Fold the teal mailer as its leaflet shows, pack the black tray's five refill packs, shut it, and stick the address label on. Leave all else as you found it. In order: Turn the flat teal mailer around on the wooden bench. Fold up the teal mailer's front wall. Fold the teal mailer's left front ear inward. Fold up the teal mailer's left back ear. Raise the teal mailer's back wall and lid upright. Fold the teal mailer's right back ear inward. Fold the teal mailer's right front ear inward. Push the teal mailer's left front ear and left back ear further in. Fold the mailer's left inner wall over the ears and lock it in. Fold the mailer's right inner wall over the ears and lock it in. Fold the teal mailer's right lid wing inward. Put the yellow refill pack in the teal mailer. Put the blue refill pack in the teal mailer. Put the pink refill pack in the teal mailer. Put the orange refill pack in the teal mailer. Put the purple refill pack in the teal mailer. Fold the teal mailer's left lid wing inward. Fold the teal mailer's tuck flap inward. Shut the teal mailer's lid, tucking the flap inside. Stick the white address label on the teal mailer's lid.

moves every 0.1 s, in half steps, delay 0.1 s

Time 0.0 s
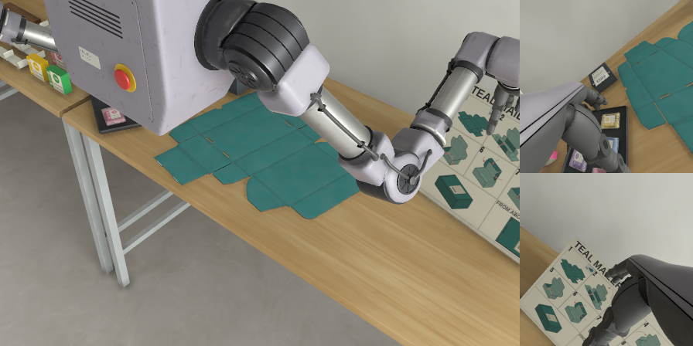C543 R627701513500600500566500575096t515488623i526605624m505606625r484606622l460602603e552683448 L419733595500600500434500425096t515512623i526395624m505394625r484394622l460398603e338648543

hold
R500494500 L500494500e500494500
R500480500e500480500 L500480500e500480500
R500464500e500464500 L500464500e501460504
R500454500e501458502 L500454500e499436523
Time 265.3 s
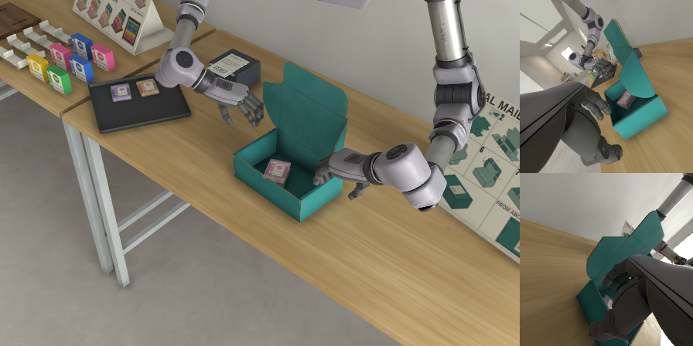C543 R482745575528596497595472490065t515507625i524587626m505587625r486586621l464587610e451675648 L541734495482597519567526430052t515487624i523420626m505420625r486419622l465419609e607699530

R424508576500486503500
R424510576501486504500
R427512576501486504500
R428512575499486506500
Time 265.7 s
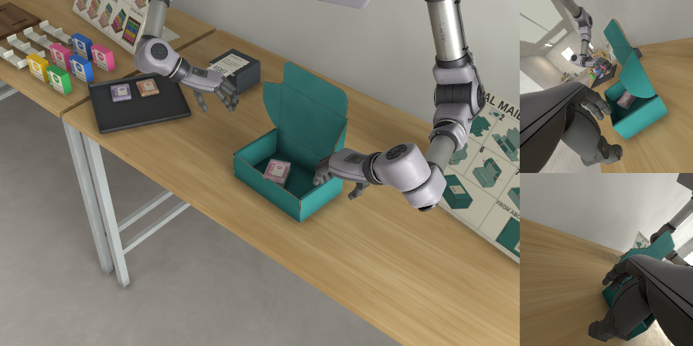C543 R465746592527596500596473500065t515507625i524587626m505587625r486586621l464587610e434659650 L541734495482597519567526430052t515487624i523420626m505420625r486419622l465419609e607699530

R428510575499486506500
R427510576501484504500
R424510576501484504500
R424510576501486504500
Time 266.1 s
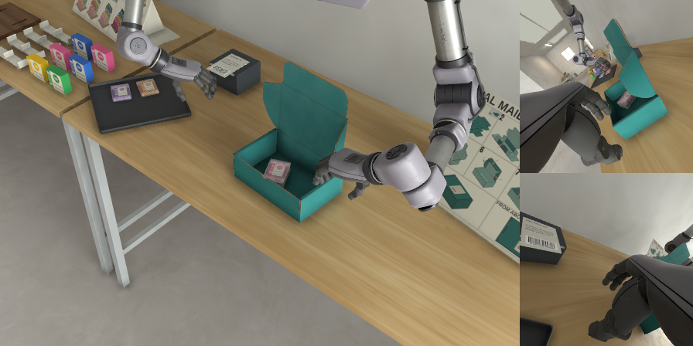C543 R446749610523597502596477512065t515507625i524587626m505587625r486586621l464587610e423646648 L541734495482597519567526430052t515487624i523420626m505420625r486419622l465419609e607699530

R427510576501486504500
R425512577501486504500
R428510575501486504500
R428510575501486504500
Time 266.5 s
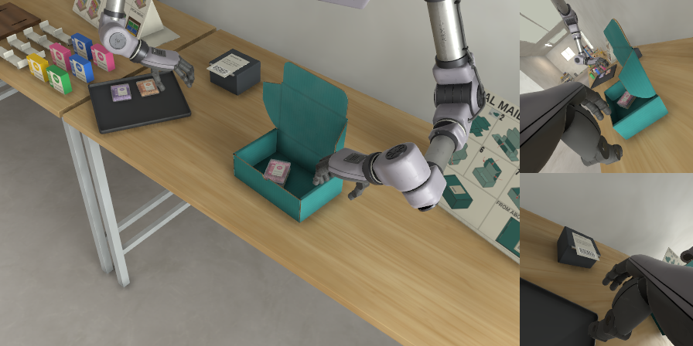C543 R430751627520598504595479522065t515507625i524587626m505587625r486586621l464587610e418641646 L541734495482597519567526430052t515487624i523420626m505420625r486419622l465419609e607699530

R428510575499484506500
R430510571501486504500
R441510561501488504500
R455508548500490503500
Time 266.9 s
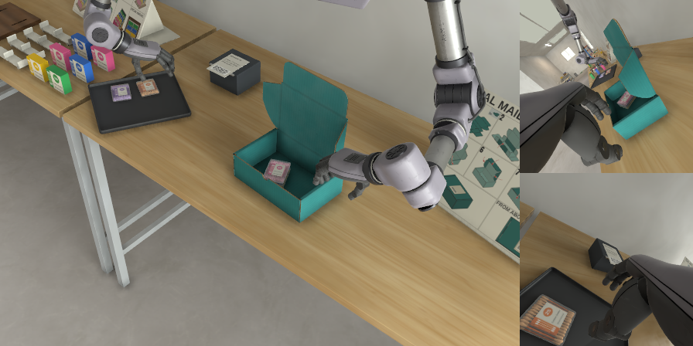C543 R416753641518598506593482531065t515507625i524587626m505587625r486586621l464587610e418643645 L541734495482597519567526430052t515487624i523420626m505420625r486419622l465419609e607699530

R477504527
hold
hold
hold
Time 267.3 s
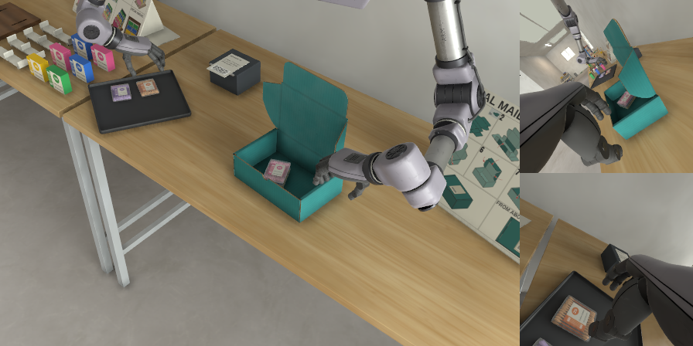C543 R411754646517598506592482534065t515507625i524587626m505587625r486586621l464587610e419644645 L541734495482597519567526430052t515487624i523420626m505420625r486419622l465419609e607699530

R497524510498498511500
R495550521494498522500
R498562521492498523500
R498562514494498519500
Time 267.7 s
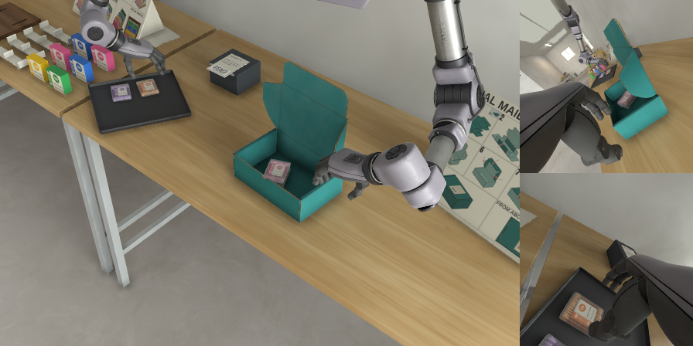C543 R410763649505600502593495536065t515507625i524587626m505587625r486586621l464587610e423649648 L541734495482597519567526430052t515487624i523420626m505420625r486419622l465419609e607699530

R498550504495498511500
R500536500
R500520500
R500508500501500502500
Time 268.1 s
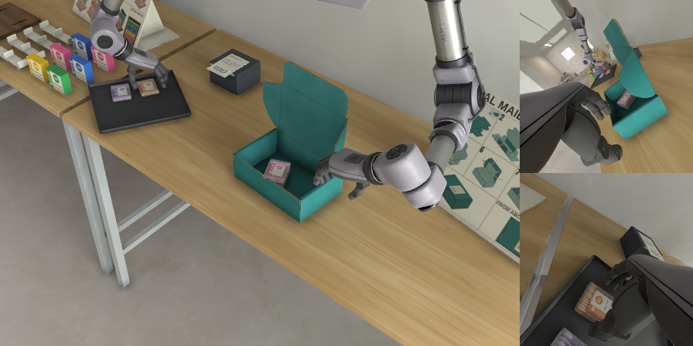C543 R410771649500600500593500536065t515507625i524587626m505587625r486586621l464587610e428657647 L541734495482597519567526430052t515487624i523420626m505420625r486419622l465419609e607699530

Ri500500499
hold
R500496500
R499476498500500497500
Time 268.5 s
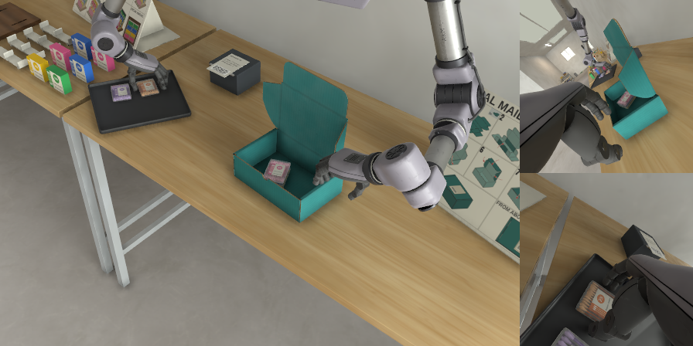C543 R410771649500600501593500536065t515507625i524586625m505586625r486586621l464587610e428657647 L541734495482597519567526430052t515487624i523420626m505420625r486419622l465419609e607699530

R499454496502500493500
R499440488505500486500
R503436480507500482500
R506448478507500482500
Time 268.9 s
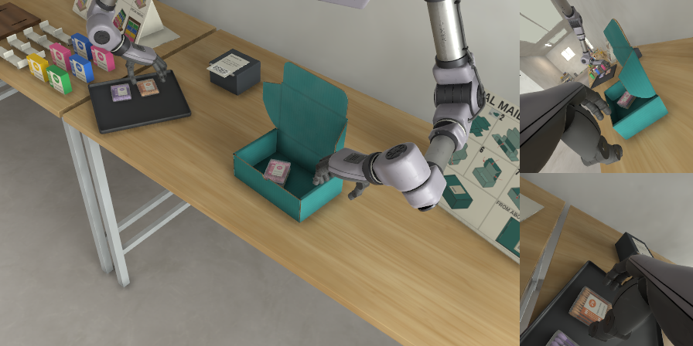C543 R411759647508600504593491536065t515507625i524587625m505586625r486586621l464587610e421646647 L541734495482597519567526430052t515487624i523420626m505420625r486419622l465419609e607699530

R505464484505500484500
R505482489
hold
R500500500
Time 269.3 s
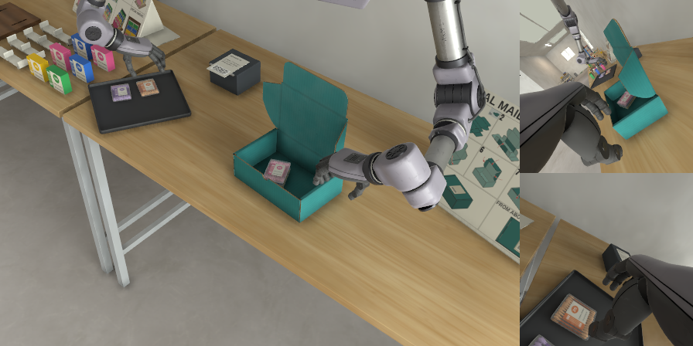C543 R412754645516599507592483536065t515507625i524587625m505586625r486586621l464587610e418644645 L541734495482597519567526430052t515487624i523420626m505420625r486419622l465419609e607699530

hold
R500504503
R496524515495500511500
R496548528491500519500
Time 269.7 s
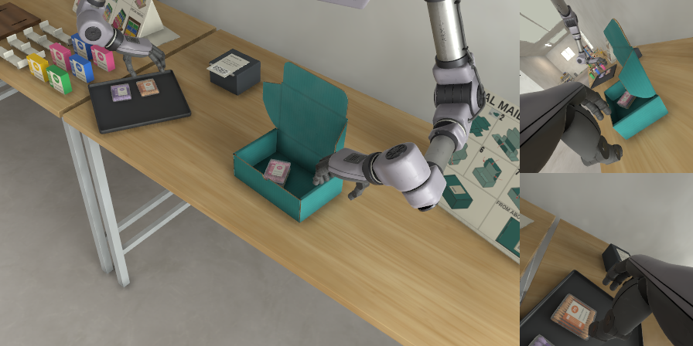C543 R411756646512599505592486536065t515507625i524587625m505586625r486586621l464587610e419645646 L541734495482597519567526430052t515487624i523420626m505420625r486419622l465419609e607699530

R496560528491500519500
R497562517493500518500
R498550507497500512500
R498534501499500506500
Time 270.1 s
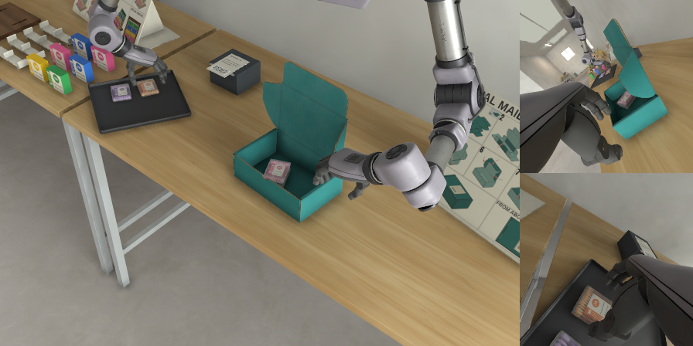C543 R410769650501600500593499536065t515507625i524587625m505586625r486586621l464587610e427654648 L541734495482597519567526430052t515487624i523420626m505420625r486419622l465419609e607699530

R499518498
hold
hold
hold
R500500500t500501500i500497500m500498500r500498501l500499500
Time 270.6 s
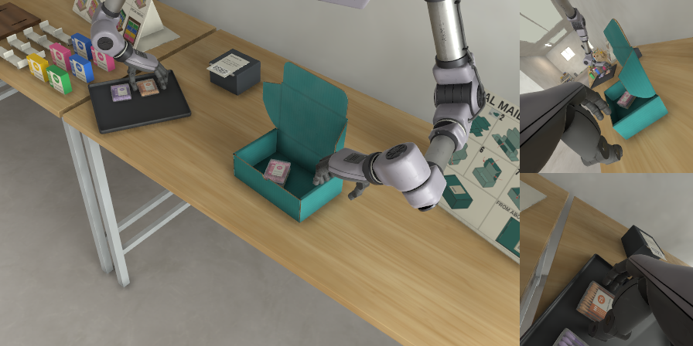C543 R410771650500600500593500536065t515507625i524586625m505586625r486586621l464587610e428657647 L541734495482597519567526430052t515487624i523420626m505420625r486419622l465419609e607699530

Rt500505500i499494500m500495500r501494501l501495500
Rt500508500i499491500m500492500r501491500l502492500
Rt500510500i499494500m500490500r500495500l502491500
Rt500499500i500500501m500495500r500495500l501497500
Rt500502500i500499500m500501500r500499500l501497500
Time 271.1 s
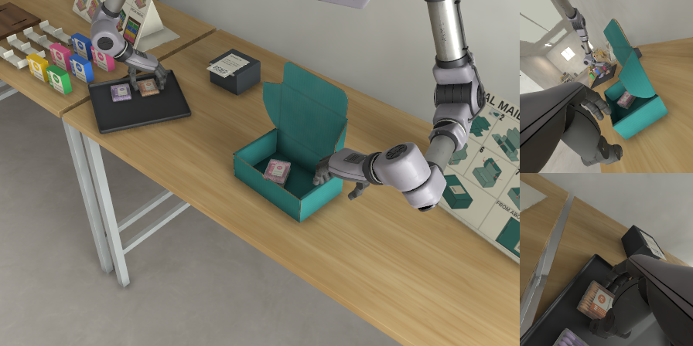C543 R410771650500600500593500536053t515511625i523580625m505579626r486578622l466577610e428657647 L541734495482597519567526430052t515487624i523420626m505420625r486419622l465419609e607699530

Rt501507500i500497500m500500499r500499500
R500502500t501512499i500495499m500499499r500499500
Rt500510499
Rt500510499i500494500m500496500l500498500
R500496500499500498500t500510499i499493500
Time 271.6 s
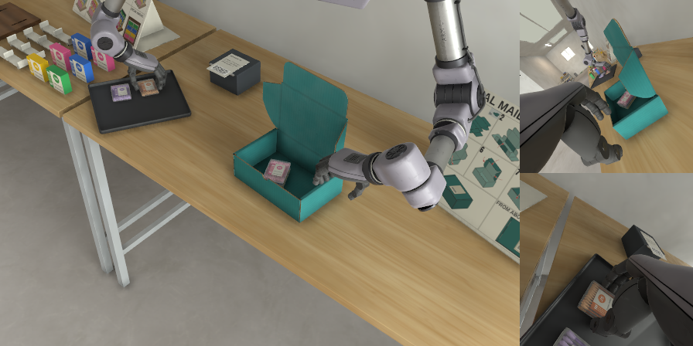C543 R410771650500600500593500536050t515514624i523578625m505578625r486578622l466574610e428657647 L541734495482597519567526430052t515487624i523420626m505420625r486419622l465419609e607699530

R503470498499500496500m500496500l500498500
R507442492503498490500t501510499r500498499l500498500
R520430473507498482500
R541432450508500477500
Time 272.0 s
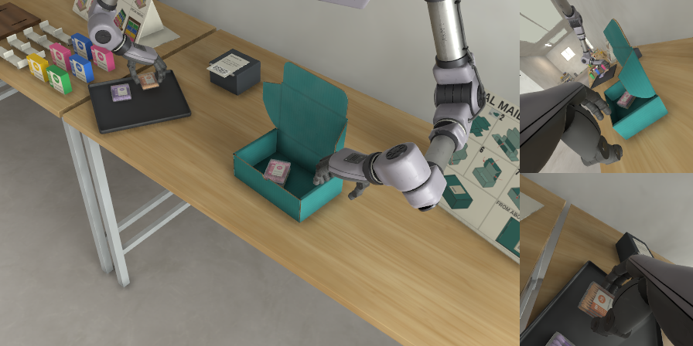C543 R413759646509600503592490537048t515514624i523577626m505577625r487576621l467572610e422646648 L541734495482597519567526430052t515487624i523420626m505420625r486419622l465419609e607699530

R556442437508504477500
R564448431507506480500
R566464427505510484500
R570476424502514489500
